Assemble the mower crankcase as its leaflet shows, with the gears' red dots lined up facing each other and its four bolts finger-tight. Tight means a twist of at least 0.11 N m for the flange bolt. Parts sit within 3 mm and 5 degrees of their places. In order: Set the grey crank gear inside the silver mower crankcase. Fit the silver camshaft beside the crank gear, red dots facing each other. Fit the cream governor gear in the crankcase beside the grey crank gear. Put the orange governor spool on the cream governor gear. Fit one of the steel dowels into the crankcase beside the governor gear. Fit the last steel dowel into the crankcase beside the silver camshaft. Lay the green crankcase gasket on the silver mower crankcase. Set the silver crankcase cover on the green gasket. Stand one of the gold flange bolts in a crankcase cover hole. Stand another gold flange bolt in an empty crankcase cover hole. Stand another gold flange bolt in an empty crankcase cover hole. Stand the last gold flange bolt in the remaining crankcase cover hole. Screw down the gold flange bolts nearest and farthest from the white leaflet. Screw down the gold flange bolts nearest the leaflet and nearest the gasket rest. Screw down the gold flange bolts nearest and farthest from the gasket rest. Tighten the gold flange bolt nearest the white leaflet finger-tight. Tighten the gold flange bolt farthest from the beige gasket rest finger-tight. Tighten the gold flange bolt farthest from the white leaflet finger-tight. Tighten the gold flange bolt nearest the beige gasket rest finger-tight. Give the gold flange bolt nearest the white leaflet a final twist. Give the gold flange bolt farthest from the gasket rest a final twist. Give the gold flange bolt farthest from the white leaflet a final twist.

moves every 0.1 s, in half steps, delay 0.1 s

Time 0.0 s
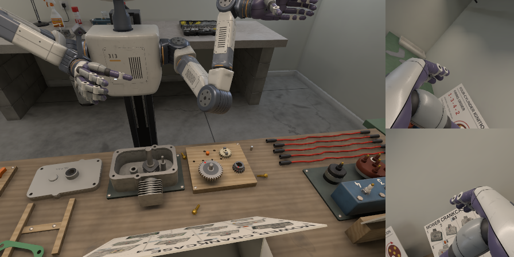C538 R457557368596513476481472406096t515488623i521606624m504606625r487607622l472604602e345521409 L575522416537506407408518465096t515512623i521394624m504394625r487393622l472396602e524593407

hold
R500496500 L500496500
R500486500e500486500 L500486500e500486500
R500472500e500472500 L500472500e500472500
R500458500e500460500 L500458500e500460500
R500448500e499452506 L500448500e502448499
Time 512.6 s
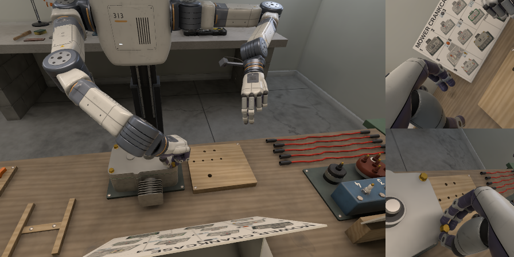C538 R490620358502600502566497575008t515535624i524558626m506558626r490540566l478539559e417562388 L551595387515594470529525592050t515485624i524421626m506421625r490460566l479461560e585542498

R501514502500504500500t501508498i499495499m500495498r500500497l501501497e490502497
R500514503500506500500i499496498e485504496
R498514501502510499500i499497499r500500497
R500514503502518499500m500499499r500500497l501500498
R501512502500528500500r500500497l501501498
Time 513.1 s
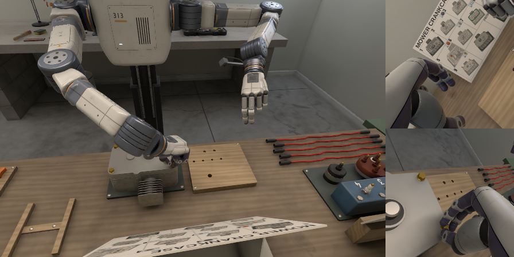C538 R490621358503600503572496570000t515540623i524555625m506554624r490540562l479540556e412562387 L551595387515594470529525592050t515485624i524421626m506421625r490460566l479461560e585542498

R501512502501548502500r500500497l500501498
R501512504500564500500r500500497l500500498e414506485
R501512504500574500500l500500498e410496487
R501512504500576500500r500501498l500501498e426484488
R502514503500574500500e443474491
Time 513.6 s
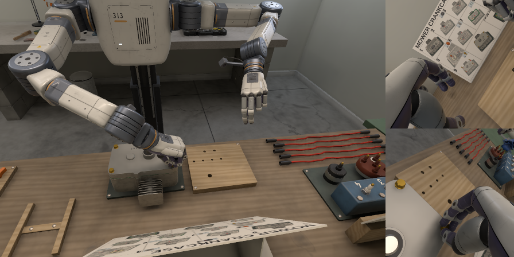C538 R489621358503600501597497524000t515540622i524555625m506554624r490540558l478541553e394560383 L551595387515594470529525592050t515485624i524421626m506421625r490460566l479461560e585542498

R505514504500572500500l500501498e458462493
R505514504500568500500r499501499l501500499e481452491
R507514503502566499500t500501500i499499500e489468495
R507514503502566499500i499500500r500502499e491508501
R506514501500570500500r500501500l501500501e495538506
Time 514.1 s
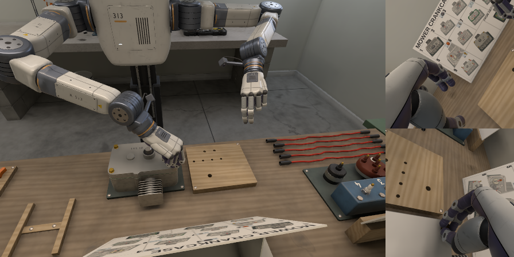C538 R490621359503600499594497466000t515541623i523553624m505554624r490542557l478541551e387552382 L551595387515594470529525592050t515485624i524421626m506421625r490460566l479461560e585542498

R504514499500574500500t500500501i500502500m501500500r500500501
R504512499500576500500m500501500r500500502l501499502
R504512499499560498500t501500500r500500502
R504512499499534498500i499500500
Rt501499500m501500500r500499502l501500501
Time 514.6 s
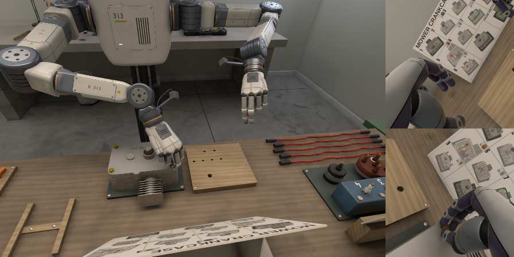C538 R490621359503600497565496424001t515539623i524555624m505556624r490542559l478540554e390559383 L551595387515594470529525592050t515485624i524421626m506421625r490460566l479461560e585542498

Rt501502500i499499500m501498500
Rt501505499i499498499m500497499r499500499l501500500
Ri499497499m500495499r499501498l500501499
Rt500502499i500499499m500498499r500500499l500500499
Rt500496501i500504501m501504501r500499503l501499503
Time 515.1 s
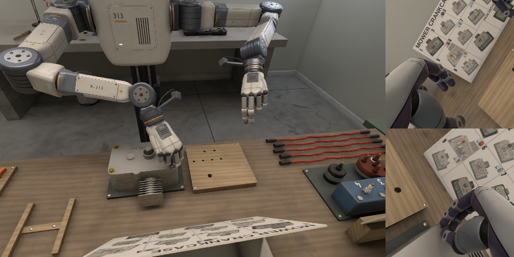C538 R490621359503600497563496423000t515540623i524555624m506554624r490542559l478541553e391560383 L551595387515594470529525592050t515485624i524421626m506421625r490460566l479461560e585542498

Rt500491502i500508501m500509501r500499506l501499505
Rt500491502i500508501r500499506
Rt500493501l501499503
hold
hold
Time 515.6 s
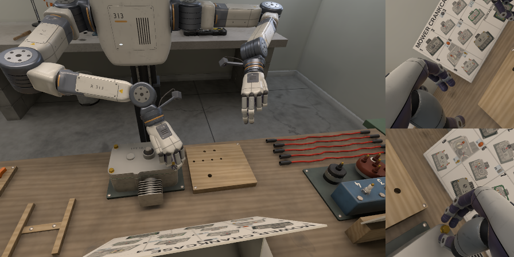C538 R490620359502600497563496423017t515531624i524563625m506563625r490540566l479539559e391559383 L551595387515594470529525592050t515485624i524421626m506421625r490460566l479461560e585542498

hold
R499512498
R499508498
R500506497
R502502499
R500500500
R500496500500496500500
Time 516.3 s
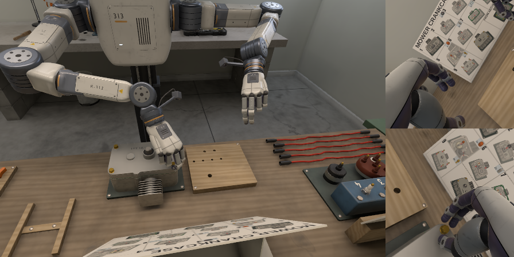C538 R490620358502600498563497423018t515530624i524563625m506563625r490540566l479539559e391559383 L551595387515594470529525592050t515485624i524421626m506421625r490460566l479461560e585542498

R499496498500468500500
R500498500500432500500e474464494
R497500500500418500500
R498498497499424498500
R499498496500430497500
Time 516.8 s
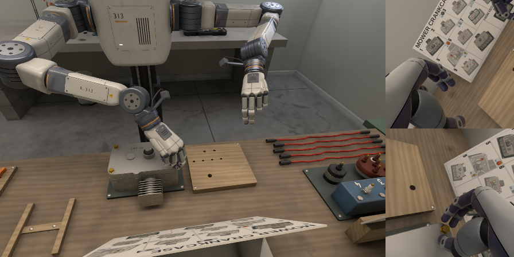C538 R490620359502600499590498457018t515530624i524563625m506563625r490540566l479539559e387553382 L551595387515594470529525592050t515485624i524421626m506421625r490460566l479461560e585542498

R500498497500432497500
R502500499502432499500e518526505
R500500500500430500500
R500498497500422500500
R502502499500412500500e576524510
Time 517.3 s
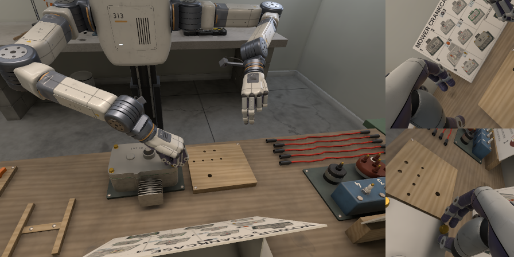C538 R490620358503600501599497515018t515530624i524563625m506563625r490540566l479539559e393560383 L551595387515594470529525592050t515485624i524421626m506421625r490460566l479461560e585542498

R503502498500408500500
R503500498499410498500
R501500502500430500500
R501502502500462500500
R499508498
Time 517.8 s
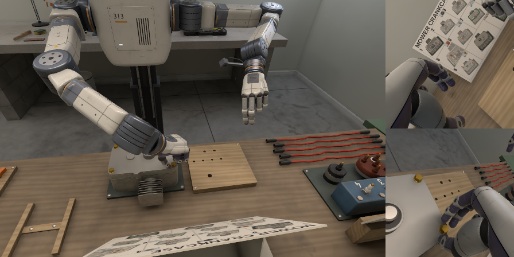C538 R490620358503600503566496575018t515530624i524563625m506563625r490540566l479539559e416561388 L551595387515594470529525592050t515485624i524421626m506421625r490460566l479461560e585542498

R496514498
R497516500
hold
hold
hold
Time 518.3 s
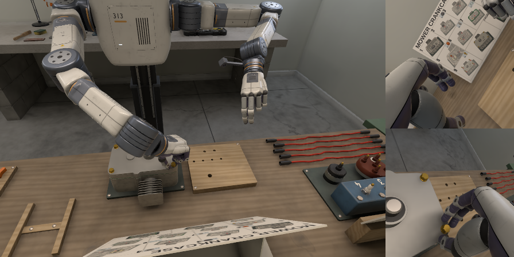C538 R490620358502600502565497576018t515530624i524563625m506563625r490540566l479539559e417561388 L551595387515594470529525592050t515485624i524421626m506421625r490460566l479461560e585542498

hold
hold
hold
R500518500t500503500i500497500m500496500
R500522500t500505500i500495500m500495500
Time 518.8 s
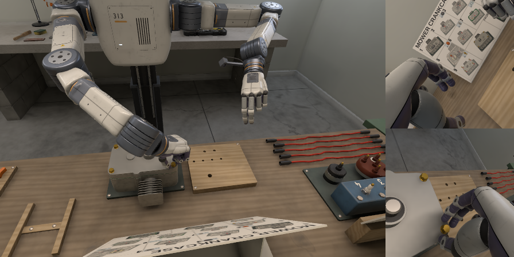C538 R490620358502600502565497576018t515530624i524563625m506563625r490540566l479539559e417561388 L551595387515594470529525592050t515485624i524421626m506421625r490460566l479461560e585542498

Rm500495500
Ri500496500m500496500
Rt501503501
R500522500t501499500i499499499m501499499
R498522501503504500500t501505499i499497499m500497499r500500499l500501499
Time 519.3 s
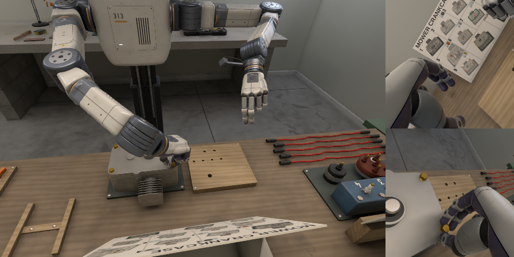C538 R490620357502600502565497576007t515535624i524558625m506557626r490540566l479539559e417561388 L551595387515594470529525592050t515485624i524421626m506421625r490460566l479461560e585542498

R500522503503508500500t501510497i498493498m500495497r500500497l501500498
R498522501502512499500t501512496i499492498m500494497l501500497
R498520501500518500500r500500497l501501497
R498520504500528500500r500500497l501500497e450510488
R498520504501536502500r500500497l500500498e441508490
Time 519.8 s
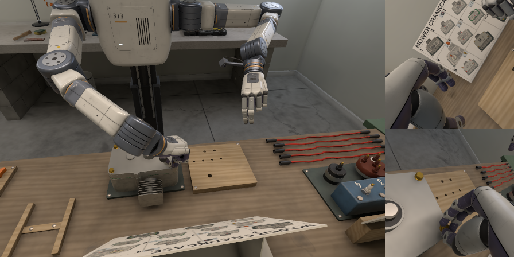C538 R491621357503600502575496566000t514541621i524555625m506551622r491540562l479540556e411562386 L551595387515594470529525592050t515485624i524421626m506421625r490460566l479461560e585542498

R496520505501540502500t502506499r500500497l500500498e440510491
R496520505501542502500r499500497l500501498e441510493
R496522505501544502500m500498500l501501498e444504493
R499522506503544500500m500498500r500501498l500501498
R499522506503542500500
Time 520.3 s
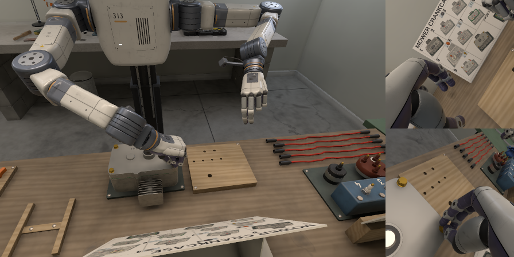C538 R490621357504600501594496535000t516547620i525556625m505551623r490540558l478540553e397561384 L551595387515594470529525592050t515485624i524421626m506421625r490460566l479461560e585542498

R500522507503542500500m500499500l500501499
R503522508501542502500t500499501r499501499l500501499
R506522508501540502500t499497502m501502501r499501499
R506522508501526502500t499496502i498495499
Rt499495502i498496499m501504501r500502499
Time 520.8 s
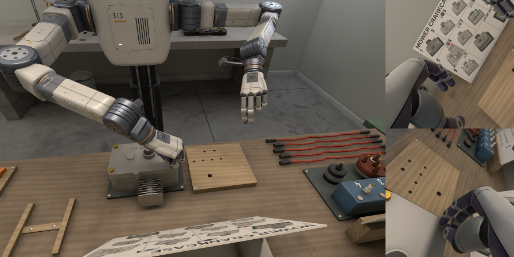C538 R490620357504600499600496504000t516547620i525556625m506548622r490542557l477541551e390557383 L551595387515594470529525592050t515485624i524421626m506421625r490460566l479461560e585542498

R503522505503502500500t499494503m500504502r500501501l501500501
R503522505t499493503i499498499r500500502l501499502
Rt500494503i499499500m500505502r500499503l501499503
Ri499498499m501503501
Rt500493503i499499500m501504502r500500502
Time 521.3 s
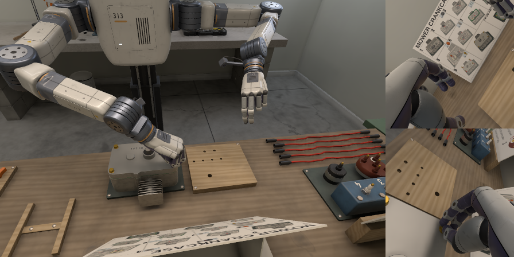C538 R490620358504600500600496503000t515546621i524556625m506550623r490542559l478540554e390557383 L551595387515594470529525592050t515485624i524421626m506421625r490460566l479461560e585542498

Rt500489503i499503500m501508502r500499504l501499502
Rt499485504i500506500m501512503r500499505l501498503
Rt499485503i500505499m501513502r500500504l500498503
Rt500483504m500509501r500500502l500499502
Rt501482504m500503500r500500502l500500502
Rt501480505
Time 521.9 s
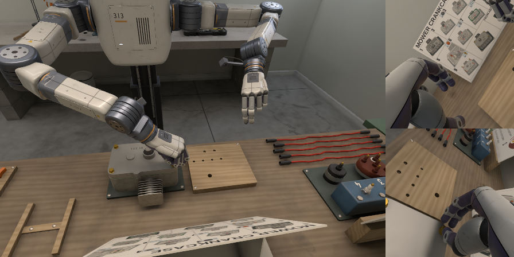C538 R491620358505600500600495503007t514541621i524563625m506564625r490541564l479538558e390557383 L551595387515594470529525592050t515485624i524421626m506421625r490460566l479461560e585542498

Rt502478505
R493520500t502477505r500499501l500501501
R493514500t503475505
R491508501t503474505
R493500500t502482503e496490498
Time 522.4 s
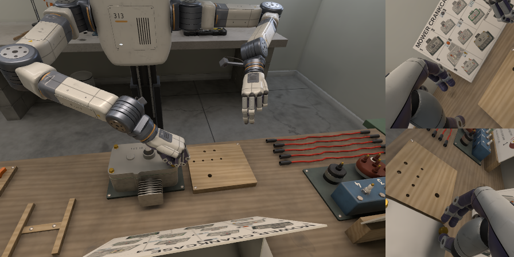C538 R490620358504600500600496503027t516521625i524563625m507564625r490540566l478539560e390557383 L551595387515594470529525592050t515485624i524421626m506421625r490460566l479461560e585542498

R497496500t500501501
Rt499510499
Rt498514498
hold
hold
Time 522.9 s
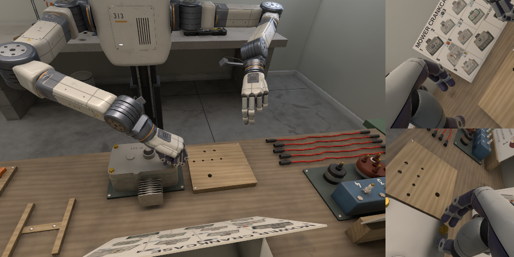C538 R490620358504600501600496503020t515528625i524563625m507564625r490540566l478539560e389556382 L551595387515594470529525592050t515485624i524421626m506421625r490460566l479461560e585542498

R499502498498470501500t500502500
R500502497498438501500
R503500498500422500500
R503500498500420500500
R502502499500418500500
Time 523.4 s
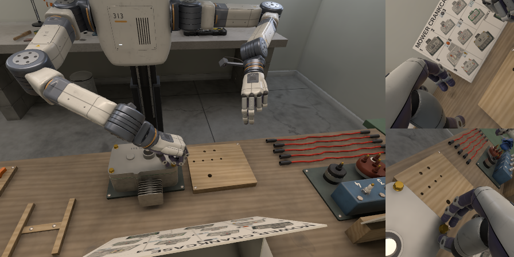C538 R490620358503600501588497548018t515530624i524563625m507564625r490540566l479539560e401561384 L551595387515594470529525592050t515485624i524421626m506421625r490460566l479461560e585542498

R501502502500424500500
R501502502500450500500
R500506500
R497514500
R497518500
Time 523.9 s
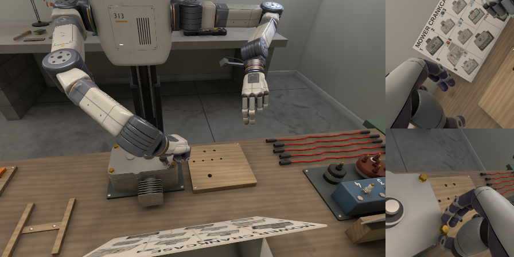C538 R490620358503600503565496576018t515530624i524563625m507564625r490540566l478539560e416561388 L551595387515594470529525592050t515485624i524421626m506421625r490460566l479461560e585542498

R499518498501500502500
R502518499
hold
hold
hold
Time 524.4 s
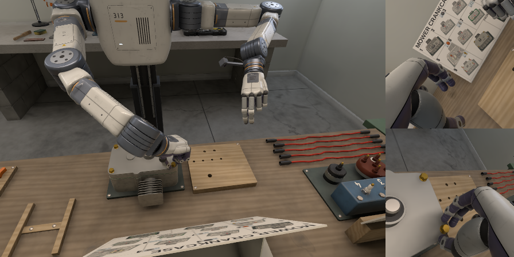C538 R490620358502600502565497576018t515530624i524563625m507564625r490540566l478539560e418561388 L551595387515594470529525592050t515485624i524421626m506421625r490460566l479461560e585542498

hold
hold
R500508500507500495500
R500500500509502491500
R499498498507514493500e470506489
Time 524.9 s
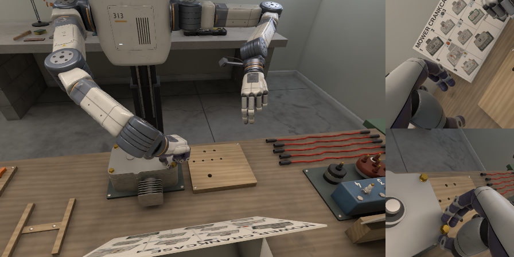C538 R490620358504600505565494576018t515530624i524563625m507564625r490540566l478539560e417562388 L551595387515594470529525592050t515485624i524421626m506421625r490460566l479461560e585542498

R499498498503528498500
R497498500502534499500
R498500504502536499500
R498500501502536499500e439498489
R500500500500536500500
